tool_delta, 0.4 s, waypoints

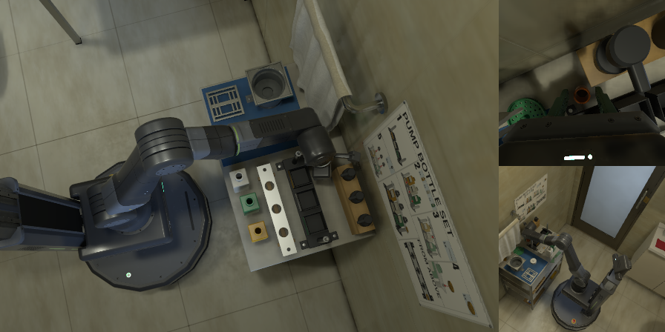R 215 1187 245, 25 97 -1, -3 0 -100, 51. Camera 1984, 0 98 20, 100 0 0

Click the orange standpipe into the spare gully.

R499499505500500500460
